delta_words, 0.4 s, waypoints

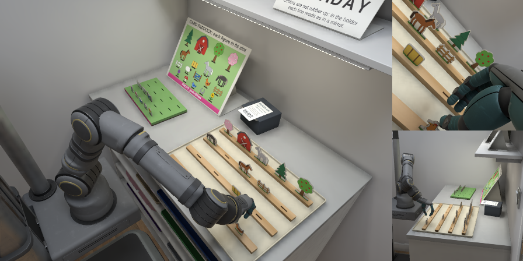R 110 688 397, 7 100 5, 81 -9 58, 15, tips 13 26 105, 18 53 105, 4 53 106. Base. Camera 769, -1 68 73, 100 1 0

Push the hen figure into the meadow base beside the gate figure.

R right 1 down 7 near 15 tipaway 0 open 1t500500500i500500500m500500500 B500500500
